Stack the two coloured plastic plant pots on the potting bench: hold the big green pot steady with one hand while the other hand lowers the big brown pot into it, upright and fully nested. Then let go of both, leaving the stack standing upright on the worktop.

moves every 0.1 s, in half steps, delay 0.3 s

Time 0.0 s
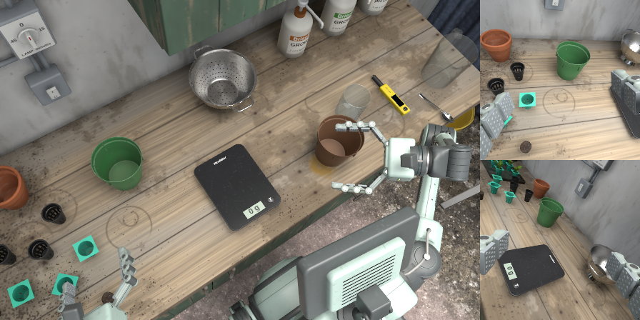C566 R562702339405527515509477597116e652751375 L443703278473548583581465546116e462746183

hold
R508506506498502499500 L502506505
R520512514496506498491 L502514514501500503500
R527518522493514497500 L503526526499500506500
R532522526487524496481 L505538536498500508500
R533524527483528494500 L507548546500500509500
R536524526482530491472 L508556553502500510500
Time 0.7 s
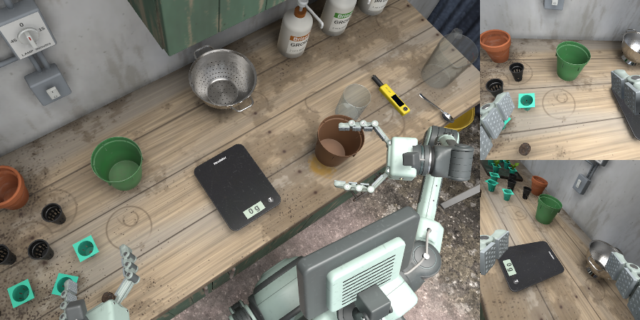C566 R565704341406528518512479597116e654752374 L444705280472548584582466546116e462747184

R535526528482530491500 L506560556501500512500
R535524528481530493479 L506560556499500511500
R535526528481532493500 L508558557499500511500
R535526528482532491485 L506558556499500511500
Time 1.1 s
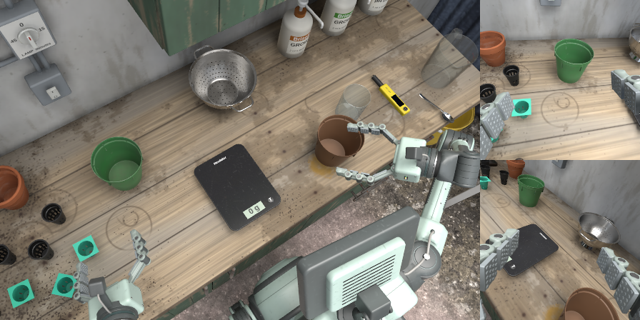C566 R572709347413536534532490594092e663750370 L445716291469546583584472546116e459755188

R533526527482530491500e521480484 L503560557501502512500
R533526527482530491485e530480479 L503558557501502512500e502496496
R536526526482530491500e529480476 L503558557501500512500e511454481
R536526526481532493486e523482480 L500558555501498512500e520404468
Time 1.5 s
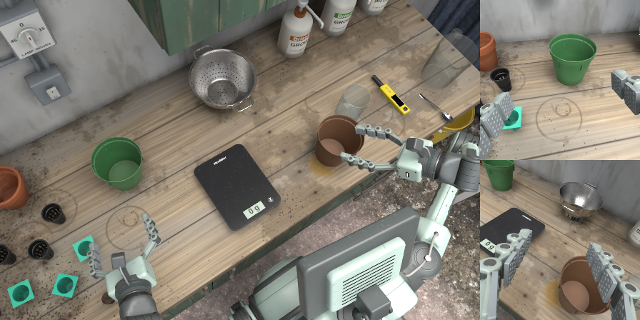C566 R580715353425546547553501585068e669747367 L446729303465543583586480547116e458759190

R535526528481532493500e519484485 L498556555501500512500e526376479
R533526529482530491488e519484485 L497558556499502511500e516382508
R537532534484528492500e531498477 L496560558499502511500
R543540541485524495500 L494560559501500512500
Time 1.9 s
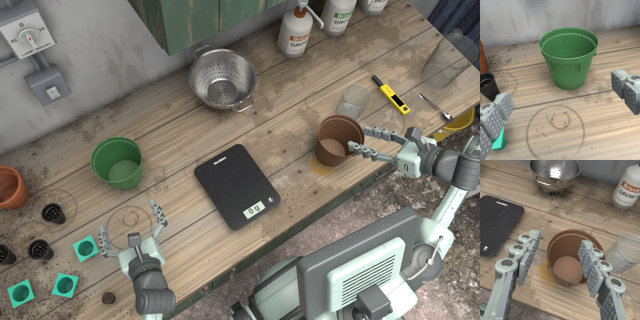C566 R588721359440557556572508569049e675743362 L446743316461539583587488547116e460749186

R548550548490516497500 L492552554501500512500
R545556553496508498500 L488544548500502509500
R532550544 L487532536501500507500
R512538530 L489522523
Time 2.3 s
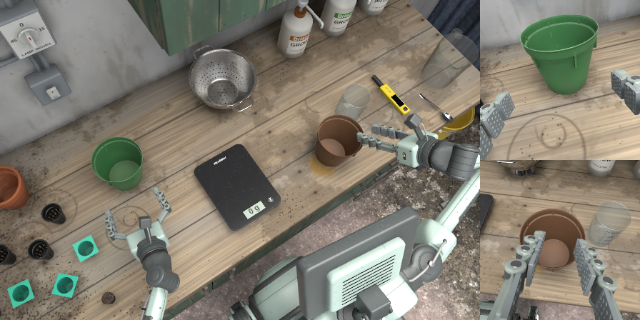C566 R597729368455567559585512552040e682743357 L446756329458536583588496547116e461728192

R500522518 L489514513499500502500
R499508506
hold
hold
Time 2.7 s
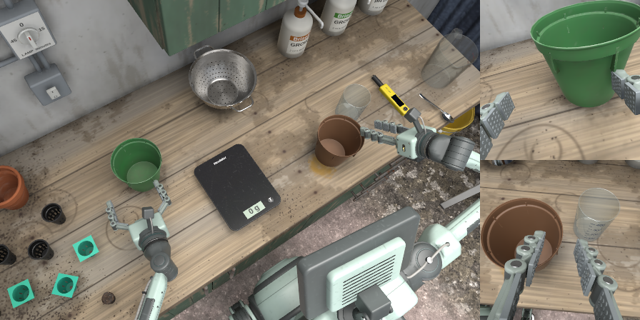C566 R602739376456568559586512550040e695750342 L444763336457535583589499546116e458724202

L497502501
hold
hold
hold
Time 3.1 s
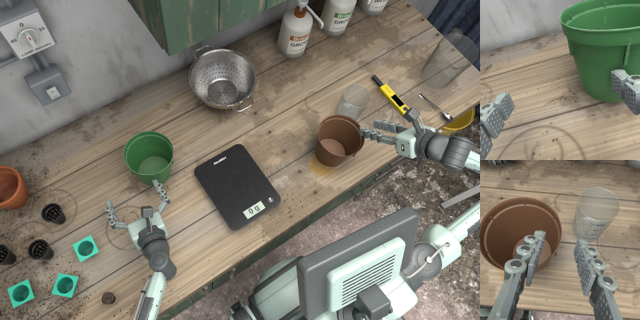C566 R602739377456568559586512550040e696750341 L443763336457535583589500546116e458724202

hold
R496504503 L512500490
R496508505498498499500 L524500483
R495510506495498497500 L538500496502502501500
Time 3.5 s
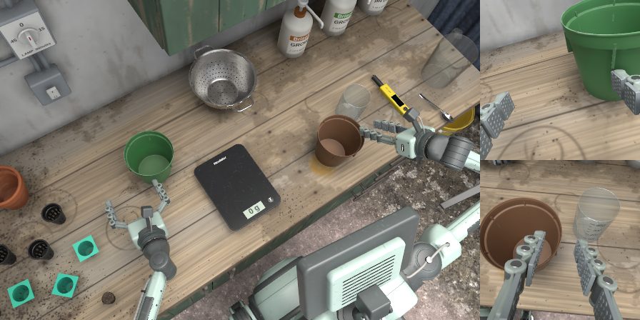C566 R602739377456568559586512550040e696750341 L443763336457535583589500546116e458724203

R494514508493500497500 L550500516500504500500
R491520514494500495500 L555502529500506500500
R491520514494498495497 L553504532500506500500
R490518511493498497500 L538508541500506500500
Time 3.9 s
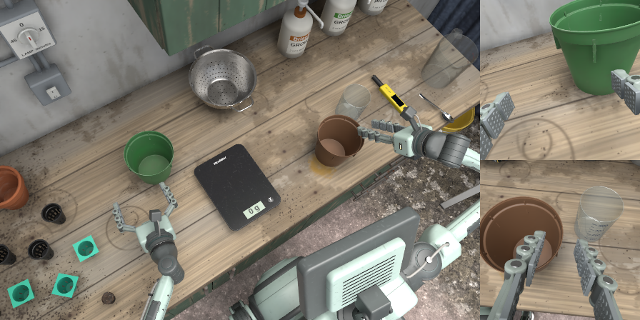C566 R601741378457570557585512551040e696750342 L449763335457534584589500545116e458725201

R492518512493500497491 L520514550
R492516512493500497500 L498518555500504500500
R493512510495500497490 L485520555e495490556
R495510506496498498500 L479520548e496494549
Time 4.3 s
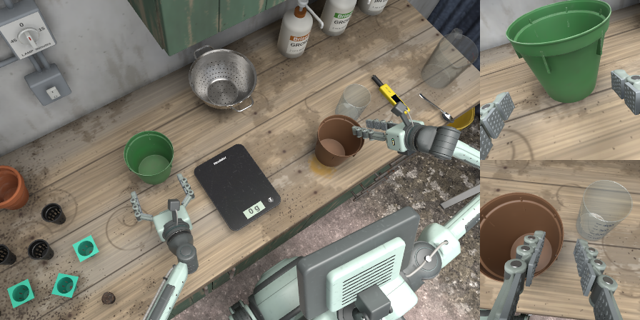C566 R599745380459574553585511551039e693750345 L459764343461534585591500542116e457718212

R496510505496498498494 L482516542
R496508505496500498500 L484512532
R496506505 L488510525
R499504502498500499500 L492504512
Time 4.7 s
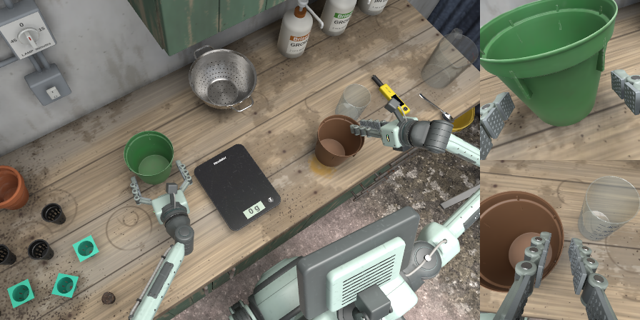C566 R598748382460577549585512551024e692750347 L456769354462534586591500541116e456716225

hold
hold
R500500500500500500480 L500500500500500500487
hold
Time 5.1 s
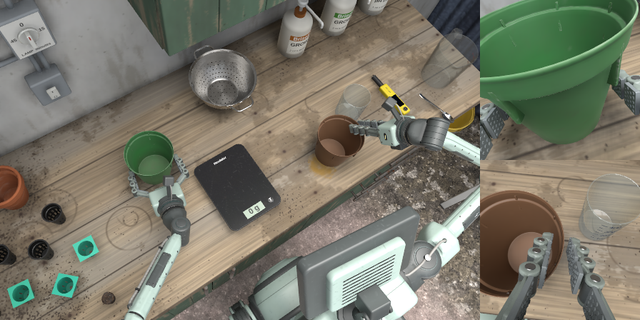C566 R597749383461578548585512550020e691750348 L454770359462534586591500541116e455716231

hold
hold
hold
hold
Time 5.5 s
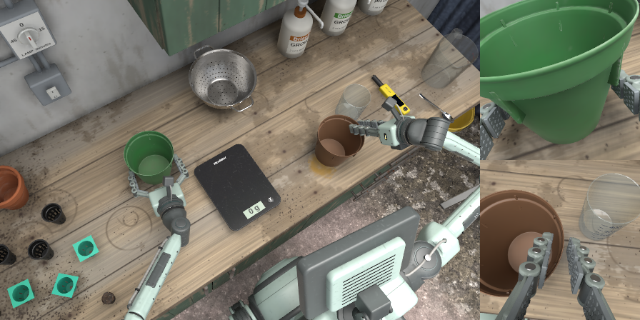C566 R597749383461578548585512550019e691750348 L454770359462534586591500541112e455716231

R500496500 L500500500500500500496
R500486500
R498472499
R494452499
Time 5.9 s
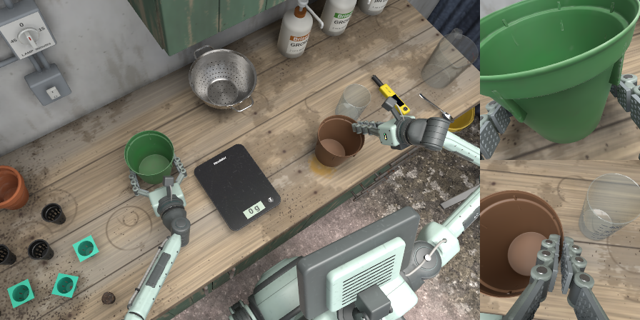C566 R597749383461578548586512550003e691750348 L454770359462534586591500541107e455716231

R487438498
R477440498
R469446496502500501500
R470462497e457472528
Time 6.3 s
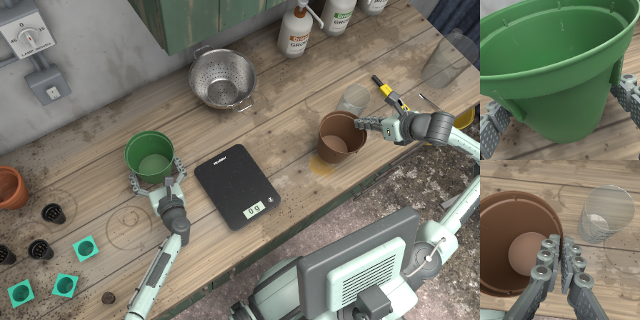C566 R596741383461579548585512551003e686749353 L454770359462534586591500541107e455716231

R479476497e479478512
R492488498e488490506
Re497498501
R500500500
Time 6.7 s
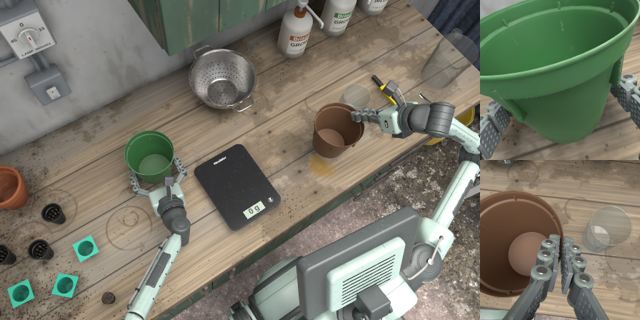C566 R590731382461578548586511551003e674744363 L454770359462534586591500541107e455716231

hold
R496500498
R483496498e489486504
R466490497e480474508
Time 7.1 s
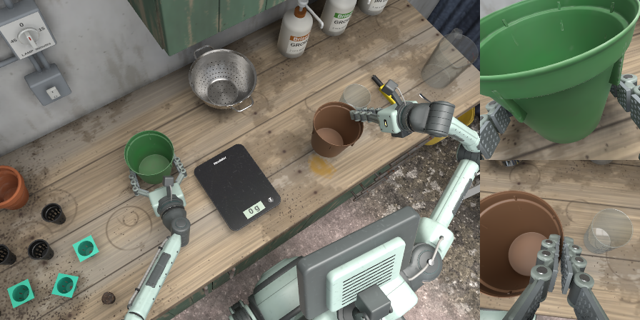C566 R590730382461578548585512551003e673743363 L454770359462534586591500541107e455716231

R440484495499496502500e464462514
R419480494499492502500e445458522
R409476491500490500500e437450520
R402474490501488503500e431452518
